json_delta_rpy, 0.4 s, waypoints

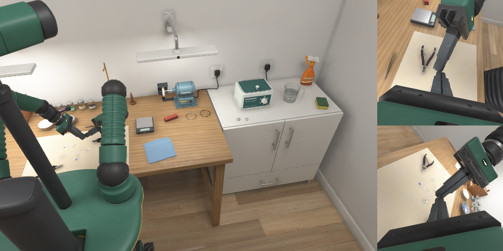R 550 9 115, 17 80 -57, 49 44 76, 0. L 542 38 112, 0 -50 -86, -100 0 0, 1. Base. Camera -584 -385 1103, 74 -11 -66, -16 -99 -3

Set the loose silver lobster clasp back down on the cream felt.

{"right": {"position": {"x": 0.7, "y": 0.6, "z": 0.5}, "rotation": {"roll": -0.1, "pitch": -5.9, "yaw": 3.3}}, "left": {"position": {"x": -0.8, "y": -1.0, "z": -0.7}, "rotation": {"roll": 0.1, "pitch": 0.1, "yaw": -0.2}, "grip": 0.00}, "base": {"forward": 0.1, "left": 0.0, "turn_left": 0.0}}
